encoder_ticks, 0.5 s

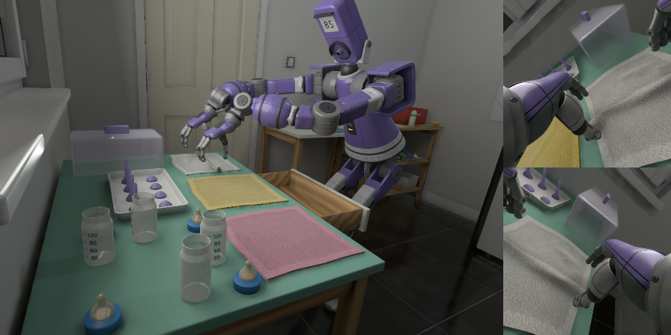R joints 111 37 -88 72 -122 53 -136, 698 -205 837, 1 0 -100, 100 1 1, 76, tips 15 1 124, 21 92 125, 4 92 125, -13 93 121. L joints 100 6 -65 59 31 -71 51, 696 -10 837, 1 0 -100, -100 -1 -1, 77, tips 15 -1 124, 21 -92 125, 4 -92 125, -13 -93 122. Torso joints 355. Base. Camera 1076 985 1142, -46 -84 -30, -89 46 7
3311,2473,1043,2862,664,2653,499,76,15,1,124,21,92,125,4,92,125,-13,93,121,3182,2112,1304,2722,2404,1236,2627,77,15,-1,124,21,-92,125,4,-92,125,-13,-93,122,355,0,0,2048

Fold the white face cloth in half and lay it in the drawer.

3280,2458,1035,2833,643,2616,507,76,15,1,124,21,92,125,4,92,125,-13,93,121,3155,2101,1297,2687,2382,1280,2630,76,15,-1,124,21,-92,126,4,-92,125,-13,-92,122,355,0,0,2048
